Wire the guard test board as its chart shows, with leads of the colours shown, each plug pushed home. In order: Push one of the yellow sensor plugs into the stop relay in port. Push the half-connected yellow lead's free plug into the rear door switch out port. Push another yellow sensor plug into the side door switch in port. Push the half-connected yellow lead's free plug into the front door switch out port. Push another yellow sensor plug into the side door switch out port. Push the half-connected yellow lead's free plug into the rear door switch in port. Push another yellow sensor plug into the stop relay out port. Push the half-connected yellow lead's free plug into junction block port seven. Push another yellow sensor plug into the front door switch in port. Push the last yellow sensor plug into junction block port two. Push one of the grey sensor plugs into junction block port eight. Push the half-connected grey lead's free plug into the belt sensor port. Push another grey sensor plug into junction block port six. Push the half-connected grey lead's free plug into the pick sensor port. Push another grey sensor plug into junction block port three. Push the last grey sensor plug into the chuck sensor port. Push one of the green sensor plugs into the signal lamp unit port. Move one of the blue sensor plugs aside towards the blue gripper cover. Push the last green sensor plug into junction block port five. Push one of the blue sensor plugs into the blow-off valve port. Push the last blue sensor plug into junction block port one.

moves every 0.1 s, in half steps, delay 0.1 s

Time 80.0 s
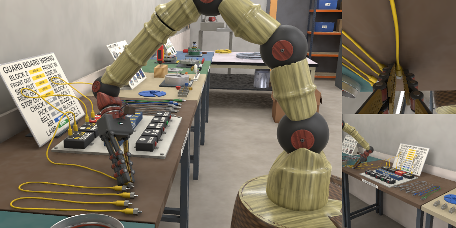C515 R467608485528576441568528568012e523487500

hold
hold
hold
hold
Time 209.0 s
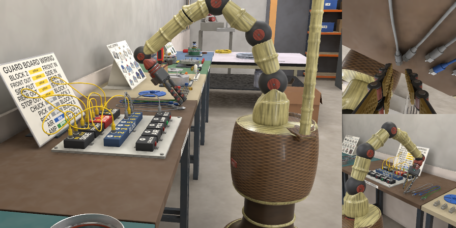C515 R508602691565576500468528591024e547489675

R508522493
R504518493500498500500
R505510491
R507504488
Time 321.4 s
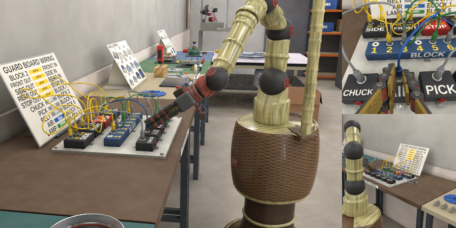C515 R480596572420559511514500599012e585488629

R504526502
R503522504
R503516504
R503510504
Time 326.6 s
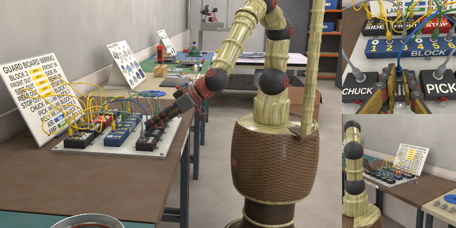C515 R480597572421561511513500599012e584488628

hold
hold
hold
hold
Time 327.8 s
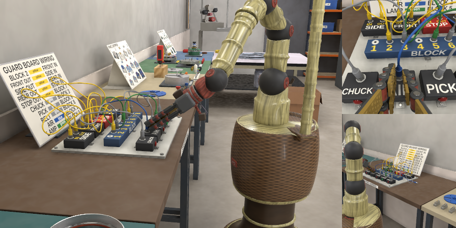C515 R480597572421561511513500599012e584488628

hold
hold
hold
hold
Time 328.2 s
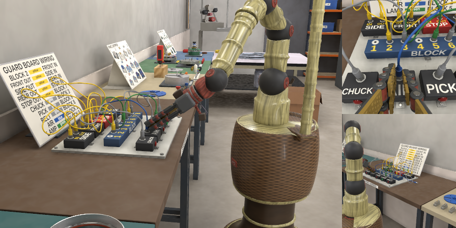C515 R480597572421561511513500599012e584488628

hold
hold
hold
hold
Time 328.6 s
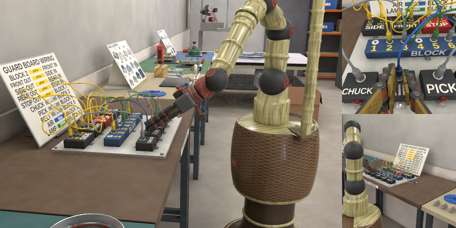C515 R480597572421561511513500599012e584488628

hold
hold
hold
hold
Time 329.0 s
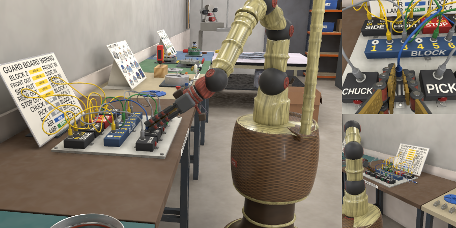C515 R480597572421561511513500599012e584488628

R501494503500500500512
hold
hold
hold
hold
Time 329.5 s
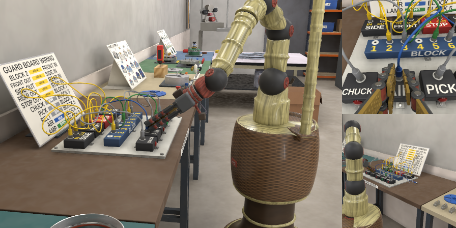C515 R479597572421561511513500599017e584488629

hold
R505494503
R512486502
R522474501
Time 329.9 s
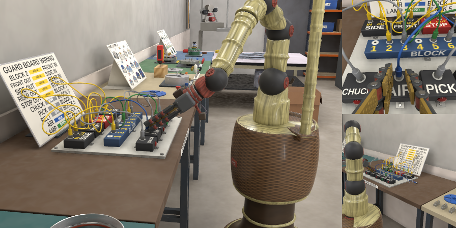C515 R480597572421561511513499599024e584488629

R531464497
R534452496503500499500
R531434497510498494500
R526424498517496489500
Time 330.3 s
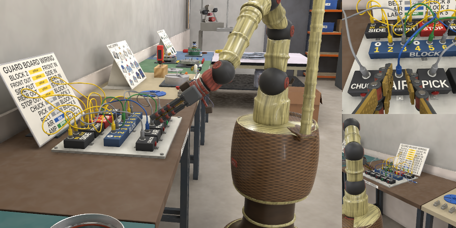C515 R486589571421561512513498599024e589485632

R516422500522494485500
R508430502523492483500
R501436507524490481500
R498438517524490481500
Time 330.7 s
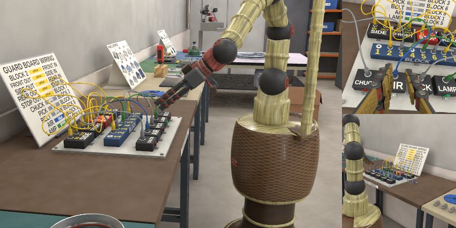C515 R489575570427566517507482598024e592478635

R493442530524490481500
R486450542525490479500
R477460554525490479500
R473470561526488478500
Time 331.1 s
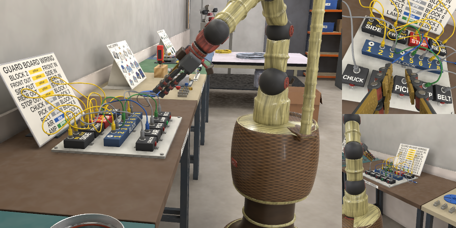C515 R486564577435573524495465594024e592474637

R471480566526486478500
R469486569525486475500
R468490571525486475500
R465492572524486472500
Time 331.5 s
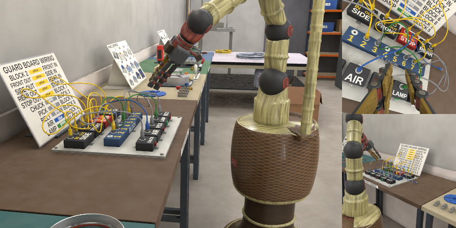C515 R480561590446578531479452585024e588473639

R465494572524484472500
R465494572522484473500
R468496574520484472500
R467494573520482472500
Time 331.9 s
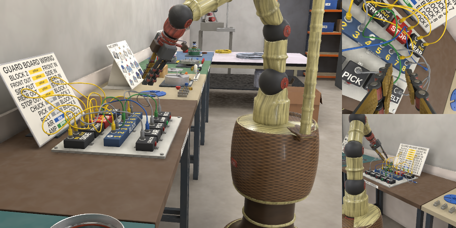C515 R472560604458582538459445573024e582473640

R465492572521482470500
R465494572519482469500
R465496572517482468500
R466496575515482469500
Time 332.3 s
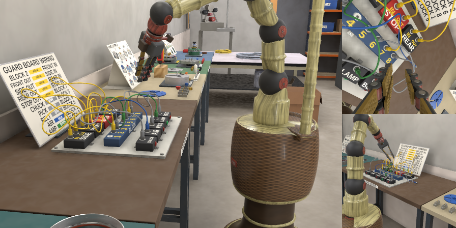C515 R465560619471585545439448559024e574474640

R466498575515482469500
R465498572515482469500
R466502570513482468500
R465506572511482467500
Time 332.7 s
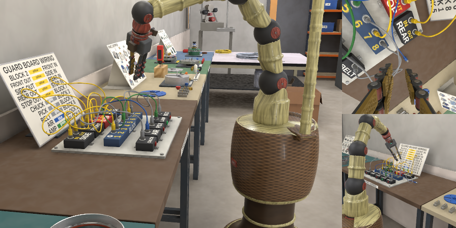C515 R457560633485585550421459546024e564478641

R467510573511482467500
R466516570509482466500
R465524568508482465500
R466532566507482467500
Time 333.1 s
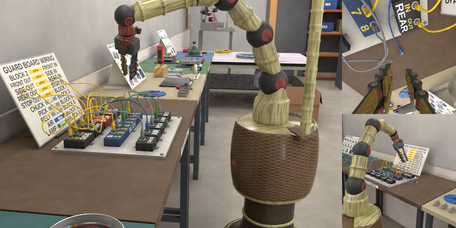C515 R450563647499584554408478533024e551484642

R467542560505482466500
R472550551505482466500
R476560539503482465500
R480568528503484465500
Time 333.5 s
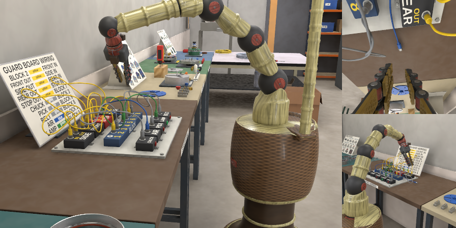C515 R443573658513581557402502520024e537494644

R486576517500484466500
R490580506499486468500
R496568500500490479500
R499552497501494489500
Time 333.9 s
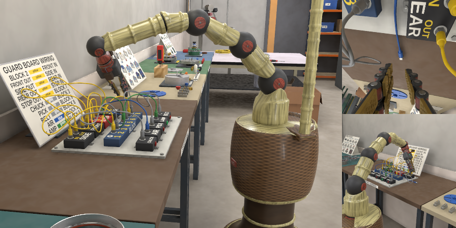C515 R440589661526576559404525510024e523508643

R503524499
hold
hold
hold
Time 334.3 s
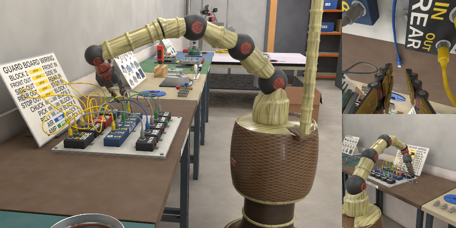C515 R440594661527575560404528509024e521513642

R503504511
R506512522497498501500
R512520536497496501500
R515522543
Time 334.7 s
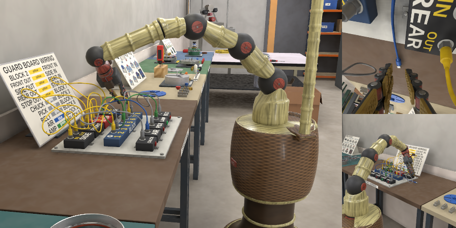C515 R440596663526576560404528507024e521512643

R517530544500496500500
R516534536500494500500
R515534522
R512526511499496502500
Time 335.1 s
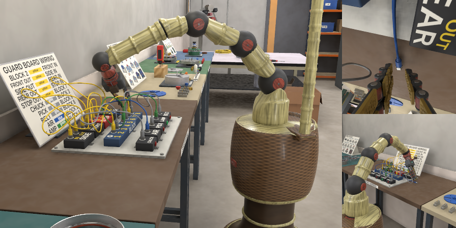C515 R443603671525576560404528504024e523510647

R510520503
R508516502
R506514501
R504510500
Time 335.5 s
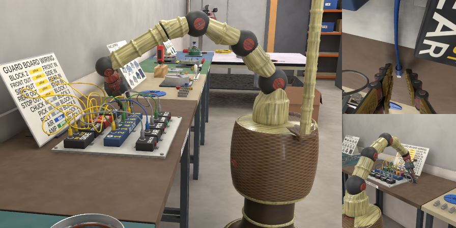C515 R445608672523576560404527503024e523510647

hold
hold
hold
R502502501499500497476
hold
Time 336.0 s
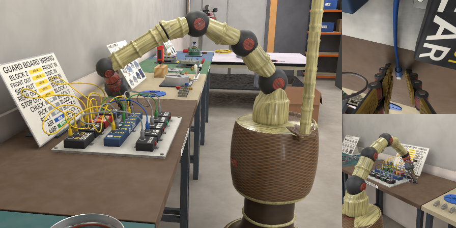C515 R445608672523576561404527503024e523510647

hold
R504502500
hold
hold
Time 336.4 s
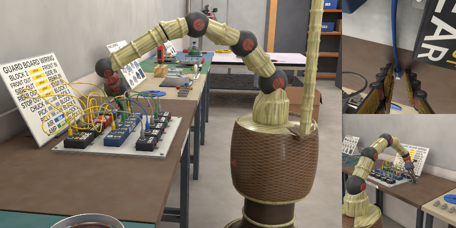C515 R444609672523576561404527503018e523511647

hold
hold
hold
hold
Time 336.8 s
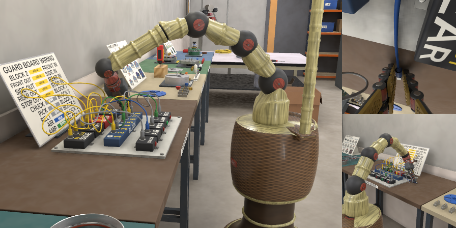C515 R445609672524576561404528503013e523511647

hold
hold
R503470499496500503500
R504438497494502503500
R505402498487508507500
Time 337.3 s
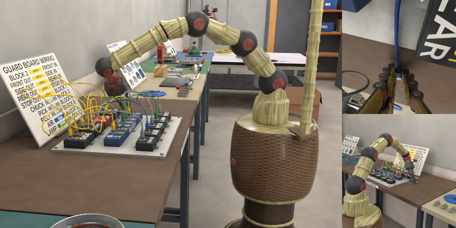C515 R445606672524577560404528502012e523510647

R508390498480512507500
R507396495477520508500
R506410489477528508500
R505424487478534506500
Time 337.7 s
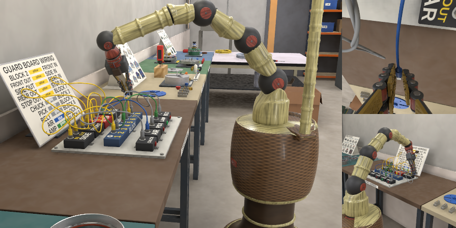C515 R446585670524585547403522509012e530499651

R507430483480536507500
R512436479482538508500
R513438473483538511500
R516442467483536511500
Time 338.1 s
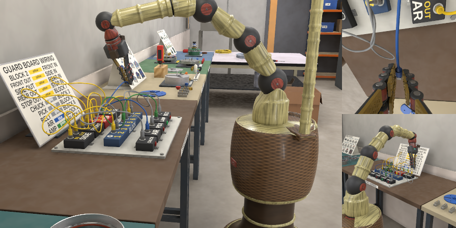C515 R447572666528592528407519531012e532496656

R516444463483536511500
R517452457484536512500
R517458452483536514500
R517464448485536515500
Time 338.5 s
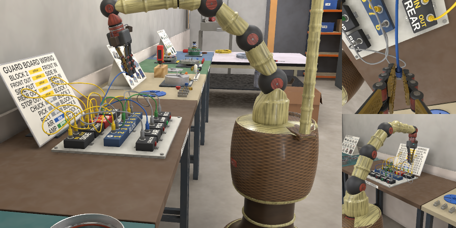C515 R450562658525596511416516552012e537490658

R516468445487536516500
R514474441487536516500
R511478438487536516500
R510480437489536517500
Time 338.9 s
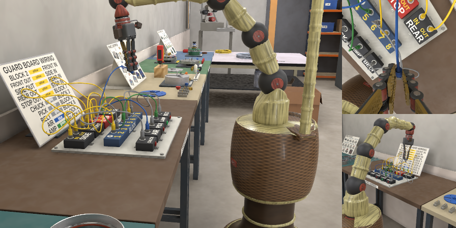C515 R453556647515599497430513570012e547483658

R508484436489536519500
R507488438491536520500
R505490437491534520500
R503492436492534518500
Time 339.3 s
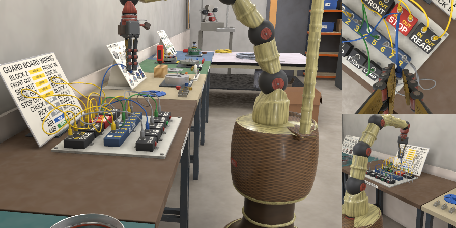C515 R454554634499599489449510586012e557477656

R502494435494536519500
R502496435496536520500
R502498435496536520500
R503500433496534520500
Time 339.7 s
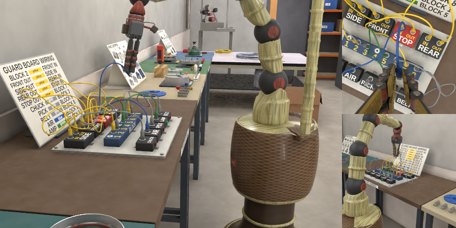C515 R454554620483598488471507595012e567473653

R500500429497532521500
R499502422500526525500
R499504415501522528500
R498506408500516530500
